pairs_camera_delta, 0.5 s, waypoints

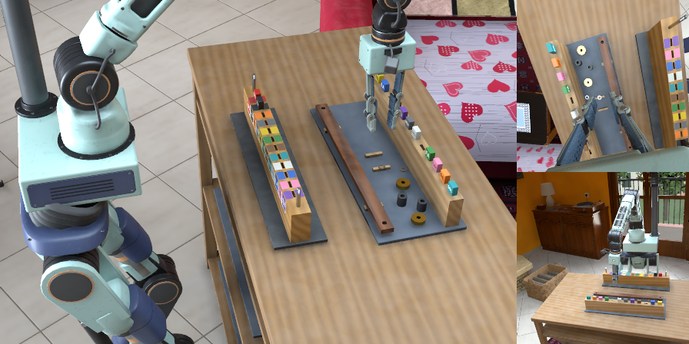R 252 -108 1698, 2 82 57, -97 15 -18, 30. Base. Camera 1169, -1 -77 -63

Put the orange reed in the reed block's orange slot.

position x=+113 y=+63 z=-50 rotation rx=-2.6 ry=+0.5 rz=-1.2 | base forward=+0 left=+0 turn_left=+0.0
